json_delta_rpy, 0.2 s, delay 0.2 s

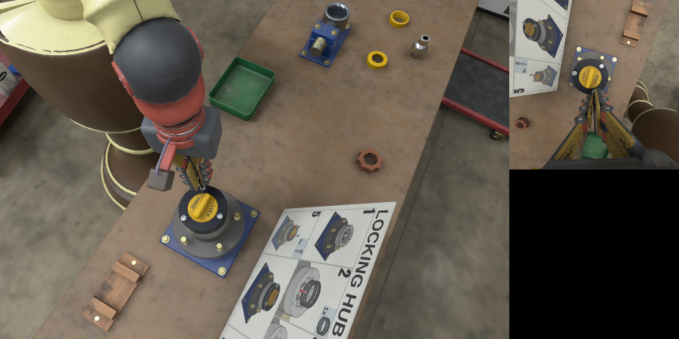R 468 -306 190, 1 -1 -100, -98 -17 -1, 4. Camera 629 -487 726, -13 38 -91, 94 35 1

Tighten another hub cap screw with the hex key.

{"arm": {"position": {"x": 0.5, "y": -0.4, "z": 3.6}, "grip": 0.00}}
